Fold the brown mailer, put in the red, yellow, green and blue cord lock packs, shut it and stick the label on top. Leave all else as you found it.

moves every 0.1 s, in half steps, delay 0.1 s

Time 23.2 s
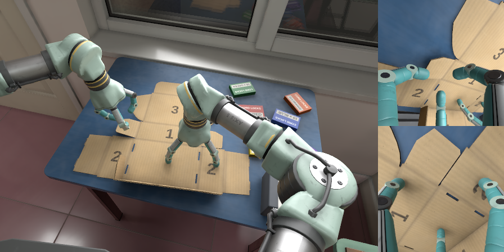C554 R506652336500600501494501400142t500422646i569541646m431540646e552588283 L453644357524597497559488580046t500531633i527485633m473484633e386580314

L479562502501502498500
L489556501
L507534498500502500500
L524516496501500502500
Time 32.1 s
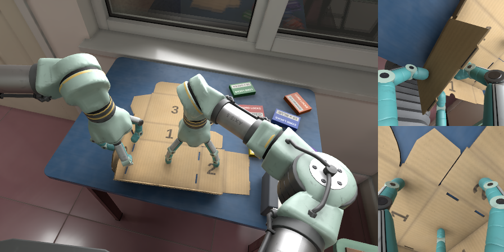C554 R506652336500600501494501400142t500422646i570541646m431540646e552588283 L465630323514599498561493579046t500531633i527484633m473484633e388568313

L489476501i498501499
L456460511499500502500
L439446517i498502499
L442434522501500504500
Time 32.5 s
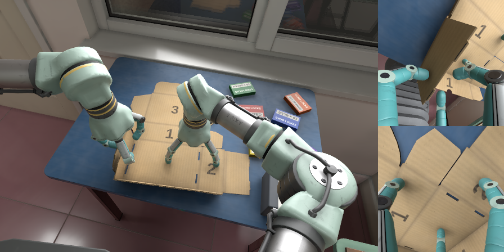C554 R506652336500600501494501400142t500422646i570541646m431540646e552588283 L463626323514599498560493579046t500531633i526484632m473484633e386566313

R502532492 L452430522501500504500
R502520492 L468438520500500506500i500501500
R500508494 L479452515i501500501
R485504500 L487470509i502499501
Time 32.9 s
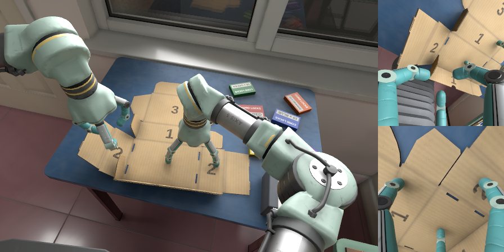C554 R506652336500600501494501400142t500421646i570541646m431540646e552588283 L455615327511599499561494579045t500531633i525486632m473484633e380559311

R466504510
R448504517 L496492499
R434504523
R431504525
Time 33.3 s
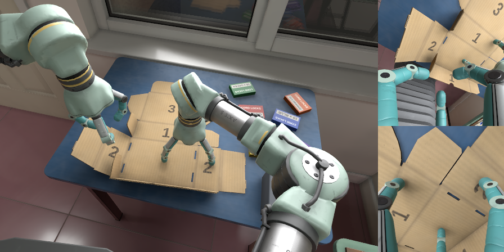C554 R501652338500600501494501400142t500422646i570541646m432541646e549588285 L454613328510599498561495579046t500531633i527485633m473484633e380556310

R431506527
R435506526
R442502524
R457488515
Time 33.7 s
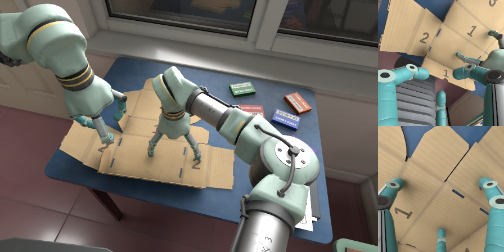C554 R491652342500600501495501400142t500422646i570541646m432541646e540588290 L454613328510599498561495579046t500531633i527485633m473484633e380555310

R475474508
R489470501
Rt500499500m499500500
hold
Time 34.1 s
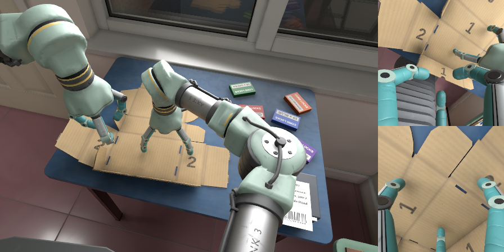C554 R487649344501600501494501400140t500422647i568539647m432539647e535587293 L454613328510599498561495579046t500531633i527485633m473484633e380556310

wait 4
R499496498i500500499
L497498497
R499494496
hold
R499496498
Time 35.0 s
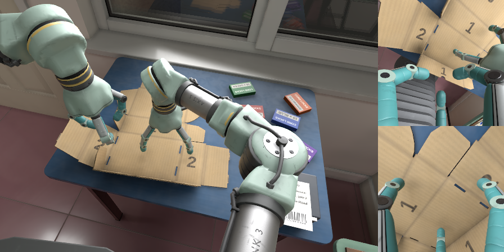C554 R487648344501600501494501400142t500421647i568539646m431540646e536586293 L454613328511599498561495579046t500531633i527485633m473484633e380555310

hold
hold
R506498500499496502500t500504500i495497500m504498500 L500500500501486502500t500503502i504497504m496498504
R514498502501494502500t500512500i489493500m511494500 L503500503500470506500t500507509i508495512m492496512
R525496507502488507500t500512500i489494500m511494500 L507506506499444512500t500520513i516490513m484491513
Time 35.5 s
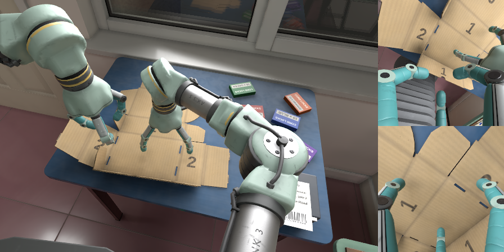C554 R487648344501600501495501400136t500424647i565538646m434538647e536586293 L454613328510599499558495581050t500532634i529483635m471483635e380555310

R535496509504484509500t500509500i489494500m510494500 L512516508498426516500t500524510i522487509m478487509
R544496514505478512500t500505500i489494500m510494500 L521552506500428516500t500526505i522487504m478487504
R552496516505476514500t500504500i489494500m510494500 L529592502501442513500t500517501
R553496519506472516500t500505500i489494500m510494500 L534626497500466508500t500511500
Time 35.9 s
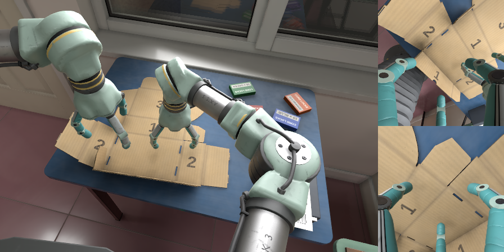C554 R494647346494600503506503400103t500436647i549528646m449529647e541586290 L456620329501600500523499597111t500563647i555468647m445468647e388558311

R557496520506472516500t500507500i489494500m510494500 L535638495i503499499m497498499
R555496517506472516500t500509500i489494497m510494500 L531628494t500502500
R554494517507474514500t500509500i490494493m510494496 L522612494
R550494516505476514500t500509500i489493488m510494492 L512588495
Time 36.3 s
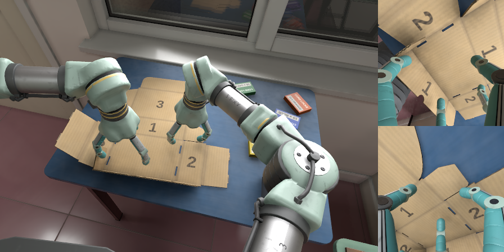C554 R502647349486599504519506402081t500445647i537522645m459523647e546587287 L461639329499600500515500599118t500567647i558467647m442466647e393569313

R544496514505478512500t500509500i491495489m511494487 L505572497
R538496512504480509500t500511495i496498494m506497492 L501556498
R529496508504484507500t500512491i498499497m504498494 L499544498
R521496506502488507500t500512488m502499497 L499534498
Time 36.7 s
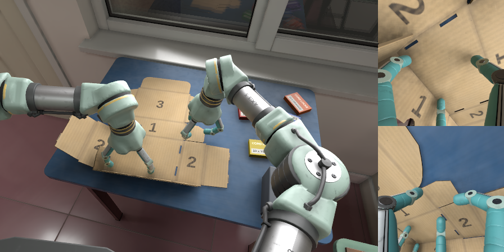C554 R509647352479598504531511406054t500460642i527516633m471517634e549587285 L463651329500600500516500599118t500567647i558467646m442466646e395579313

R515496504501492504500t500511493i496498498m504498497 L497530497
R510498503t500512498i488493494m513493493 L497532497
Rt500499501i501500500m501500500
Rt500499497i503501501m498501501
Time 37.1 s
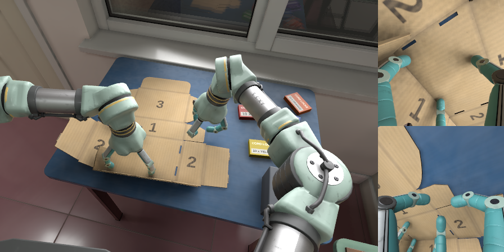C554 R511647352476597503534512407035t500472636i521512630m479513630e549587284 L463651329500600500515500599119t500567647i559466645m442466646e395579313

R499500502t500496498i506503503m494503503 Li499500502m499502502
Rt500500498
Rt500500499
R498506499
